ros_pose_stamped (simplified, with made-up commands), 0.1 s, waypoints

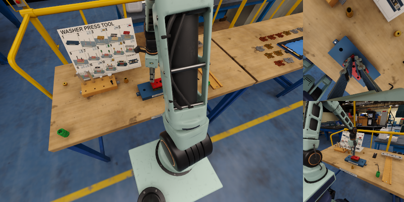R 448 -61 89, 0 0 -100, 89 -46 0, 11. Base. Camera -15 112 625, 50 -18 -85, -34 -94 0
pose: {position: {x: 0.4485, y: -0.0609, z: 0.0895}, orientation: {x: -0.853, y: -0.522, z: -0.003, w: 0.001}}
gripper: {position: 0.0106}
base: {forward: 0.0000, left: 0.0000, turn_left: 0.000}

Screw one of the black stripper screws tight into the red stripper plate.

pose: {position: {x: 0.4480, y: -0.0619, z: 0.0881}, orientation: {x: -0.950, y: -0.312, z: -0.001, w: 0.003}}
gripper: {position: 0.0071}
base: {forward: 0.0003, left: -0.0002, turn_left: 0.000}
